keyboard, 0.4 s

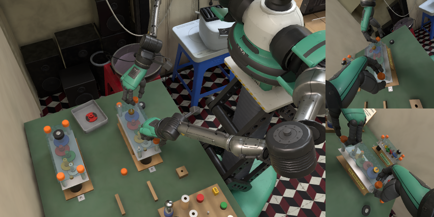R -105 942 822, 0 100 0, -70 0 -72, 26, tips 15 26 124, 24 67 126, 6 68 125, -9 40 62, -21 39 56. L -22 942 634, 1 100 -1, 65 -1 -76, 27, tips 15 -26 124, 24 -67 125, 6 -68 125, -10 -42 61, -22 -41 55. Base. Camera 1085, 0 77 63, 100 0 0

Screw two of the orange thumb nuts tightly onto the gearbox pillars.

R> w1 q26 ring 0 1 1 little 0 0 2 L> d1 w1 q26 ring 0 0 3 little 1 2 3
